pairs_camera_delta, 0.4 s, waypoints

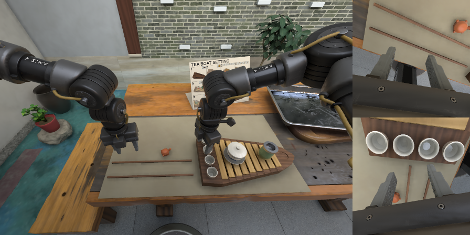R 117 116 599, 1 70 72, 36 67 -65, 55. L -187 121 543, 0 69 72, 98 -15 14, 55. Base. Head 1 46. Camera 659, 0 -69 -72

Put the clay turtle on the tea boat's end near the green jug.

R: position x=-147 y=+5 z=+53 rotation rx=+0.3 ry=-0.1 rz=+0.1 | L: position x=-150 y=-19 z=-25 rotation rx=-0.1 ry=-0.2 rz=+0.1 | base forward=+0 left=+0 turn_left=+0.0 | head pan=-0.1 tilt=+0.0
